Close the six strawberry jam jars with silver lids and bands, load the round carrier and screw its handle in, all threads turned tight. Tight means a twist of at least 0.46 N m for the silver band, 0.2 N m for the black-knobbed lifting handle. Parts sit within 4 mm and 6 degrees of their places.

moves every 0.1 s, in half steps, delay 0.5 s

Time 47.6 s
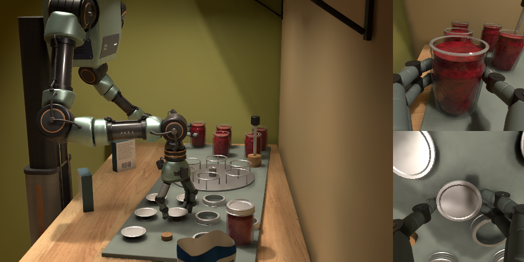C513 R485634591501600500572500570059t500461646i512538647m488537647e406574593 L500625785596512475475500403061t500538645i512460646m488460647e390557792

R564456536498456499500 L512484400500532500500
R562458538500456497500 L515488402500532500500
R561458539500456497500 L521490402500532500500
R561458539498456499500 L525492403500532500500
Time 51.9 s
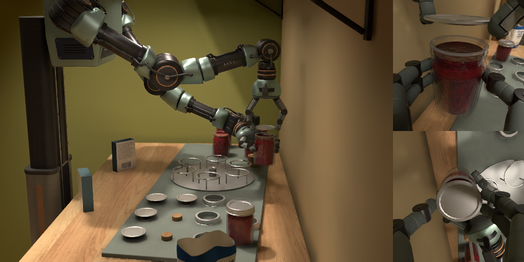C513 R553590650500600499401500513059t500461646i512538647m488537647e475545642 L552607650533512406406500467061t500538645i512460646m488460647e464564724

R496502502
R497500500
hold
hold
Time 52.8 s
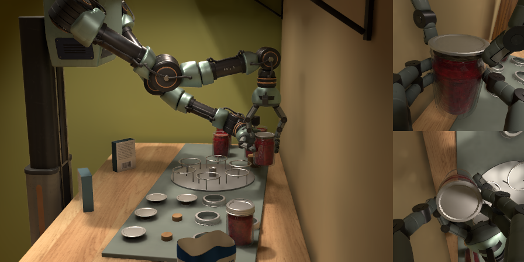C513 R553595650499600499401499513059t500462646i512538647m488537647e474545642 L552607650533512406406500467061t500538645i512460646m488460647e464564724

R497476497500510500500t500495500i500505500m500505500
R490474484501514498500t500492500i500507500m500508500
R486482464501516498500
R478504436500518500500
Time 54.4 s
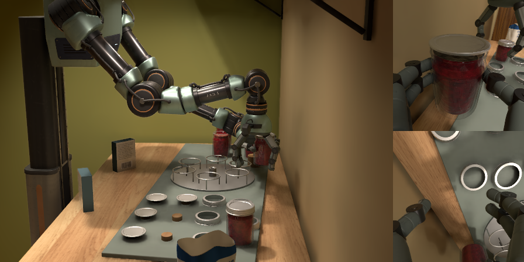C513 R540610603500600501412500547078t500452646i512546647m488547647e460562613 L552607650533512406406500467061t500538645i512460646m488460647e464564724

R486544464498512499500
R492530482498508499500
R495516496500506500500
R497506500
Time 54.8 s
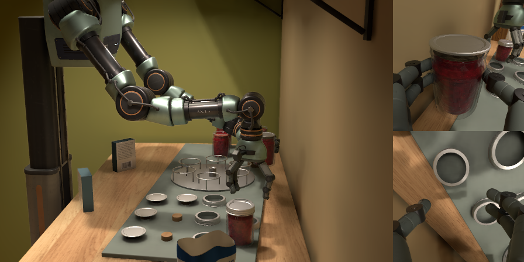C513 R535622585500600501418499557078t500452646i512546647m488547647e457562603 L552607650533512406406500467061t500538645i512460646m488460647e464564724

hold
hold
hold
hold
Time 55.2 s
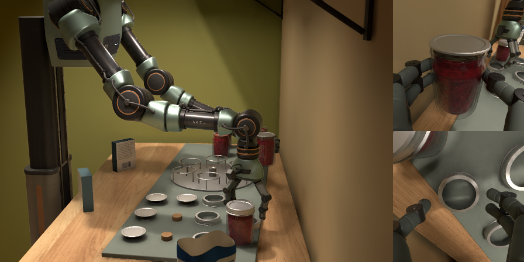C513 R533631578500600501423500564078t500452646i512546647m488547647e456561599 L552607650533512406406500467061t500538645i512460646m488460647e464564724

hold
R498496506
hold
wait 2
R496504502
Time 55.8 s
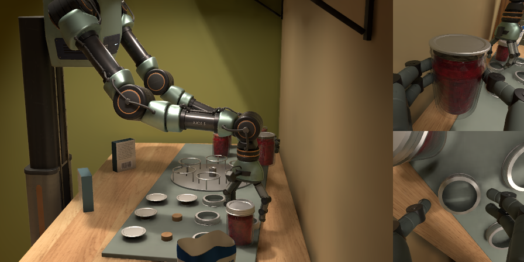C513 R533632578500600501424500565078t500452646i512546647m488547647e456561599 L552607650533512406406500467061t500538645i512460646m488460647e464564724

R496514502497500500500
R499518502
R499518502
R499514502
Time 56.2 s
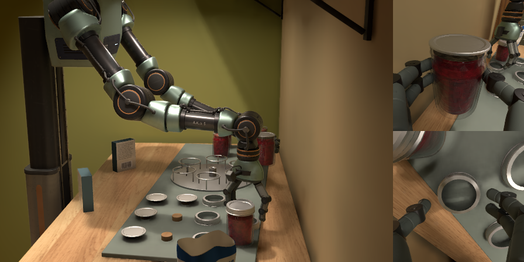C513 R533631578500600501424500565078t500452646i512546647m488547647e456561599 L552607650533512406406500467061t500538645i512460646m488460647e464564724

R496510502
hold
hold
hold
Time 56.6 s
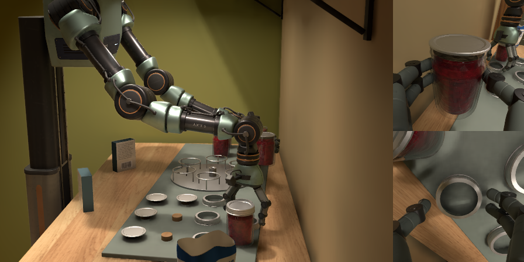C513 R533636578500600500424500565078t500452646i512546647m488547647e457560600 L552607650533512406406500467061t500538645i512460646m488460647e464564724

Rt500505500i500496500m500495500
Lt500464489m500531492
Rt500505500i500496500
Rt500504500i500495500m500495500
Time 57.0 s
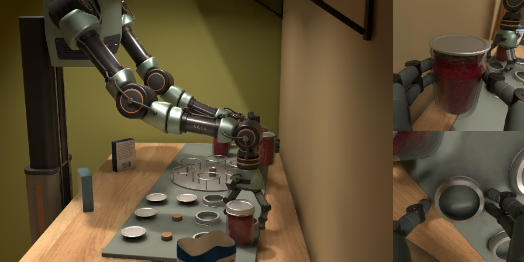C513 R532637578500600500424500565078t500452646i512546647m488547647e457560600 L552607650533512406406500467061t500538645i512460646m488460647e464564724

Rt500504500i500495500m500495500
Rt500499500m500500499
Rt500506499m500497499
Rt500517498i500489499m500489499
Rt500528494i500481497m500480497
Rt500528494i500479496m500478497
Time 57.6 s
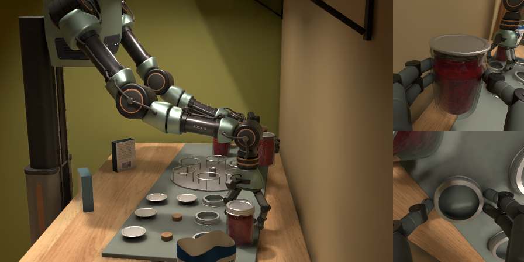C513 R532637578500600500424500565068t500457646i512541647m488541647e457560600 L552607650533512406406500467061t500538645i512460646m488460647e464564724

Rt500529493i500476496m500476496
Rm500475496
Rm500476496
hold
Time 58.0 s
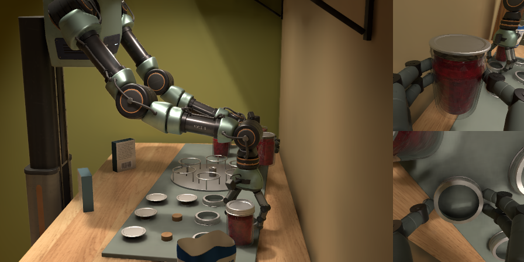C513 R532637578500600500424500565065t500459646i512541647m488541646e457560600 L552607650533512406406500467061t500538645i512460646m488460647e464564724

hold
R499482504500498500500
R499464510500494500500
R505440525500490500500
R509420545500486500500
R515410566500482500500
R519414579500482500500
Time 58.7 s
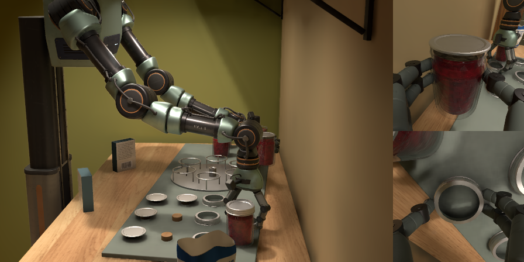C513 R532637578500600500424500565064t500459645i512540647m488540646e457560600 L552607650533512406406500467061t500538645i512460646m488460647e464564724

R524414589500482500500
R524418592502482501500
R524424592502482501500
R523426593500482500500
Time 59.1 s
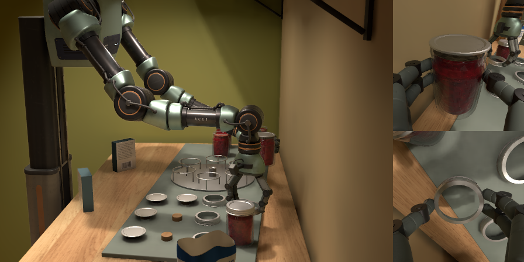C513 R534623584500600500418500558064t500459645i512540647m488540646e456562603 L552607650533512406406500467061t500538645i512460646m488460647e464564724

R524428595500482500500
R524434597500482500500
R526442599500482500500
R526446602500480500500
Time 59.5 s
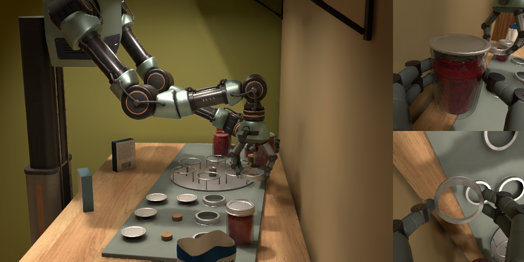C513 R540606603500600500411500546064t500459645i512540647m488540646e462560614 L552607650533512406406500467061t500538645i512460646m488460647e464564724

R526456596499480502500
R522468588499482502500
R517486572500484500500
R511502554501486498500
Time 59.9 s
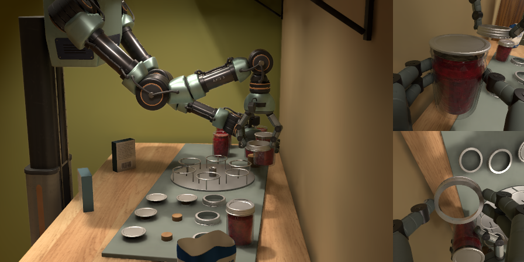C513 R545593621500600500406500535064t500459645i512540647m488540646e468556625 L552607650533512406406500467061t500538645i512460646m488460647e464564724

R505512531501488498500
R501514511
R497510503500498500500
R496502499
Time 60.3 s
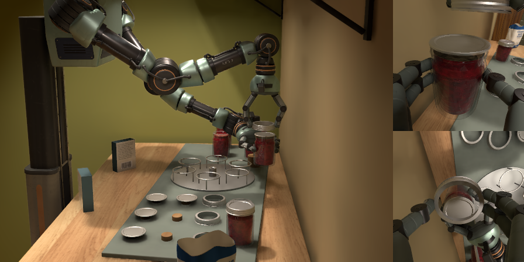C513 R552583644499600499402499519064t500459645i512540647m488540646e475545641 L552607650533512406406500467061t500538645i512460646m488460647e464564724

hold
hold
hold
hold
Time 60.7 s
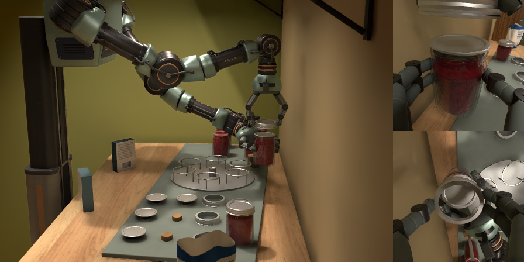C513 R553586650500600499401500512064t500459645i512540647m488540646e476543643 L552607650533512406406500467061t500538645i512460646m488460647e464564724

R497498497
hold
R496498499
hold
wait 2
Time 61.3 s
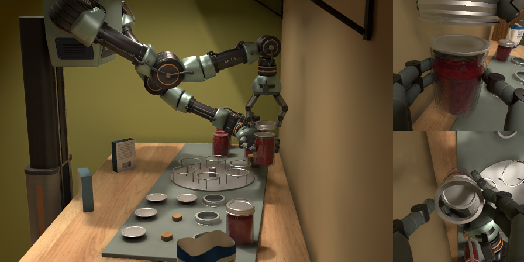C513 R553586650499600499401500512064t500459645i512540647m488540646e475544642 L552607650533512406406500467061t500538645i512460646m488460647e464564724

R496504499
R496512499
R494520500
R496522502
R497520500
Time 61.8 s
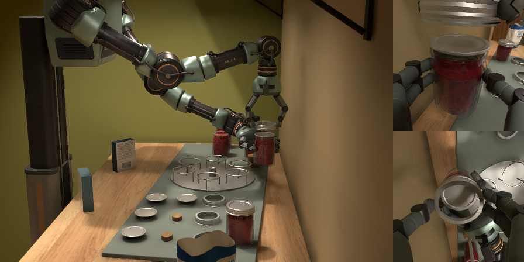C513 R553586650499600499401500512064t500459645i512540647m488540646e475544642 L552607650533512406406500467061t500538645i512460646m488460647e464564724

R496516499
R496512499
R497506500
R497502500
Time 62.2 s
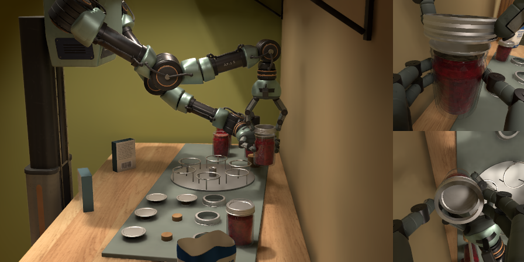C513 R553590650499600499401500512064t500459645i512540647m488540646e475545642 L552607650533512406406500467061t500538645i512460646m488460647e464564724

hold
hold
R497500500500504500500
R496500499500524500500
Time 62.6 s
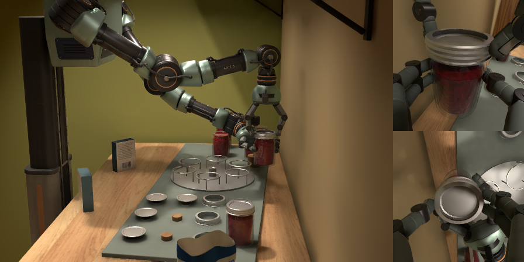C513 R553593650499600499401499512063t500460645i512539647m488540646e474545642 L552608650533512406406500467061t500538645i512461646m488460647e464564724

R494500500500548497500
R496500502500566497500
R496500502498576499500
R497500500500580500500
R497500500500580500500
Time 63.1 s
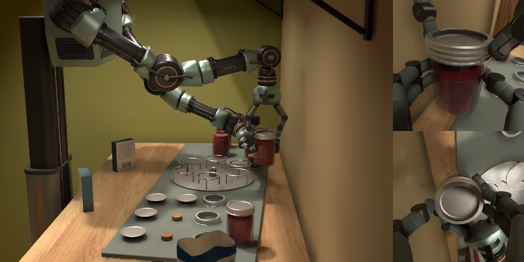C513 R553593650499600499401499514063t500460645i512539647m488540646e475545642 L552608650533512406406500467061t500538645i512461646m488460647e464564724

R497500500498580499500
R496500502498582499500
R496500502498580499500
R496500502498580499500
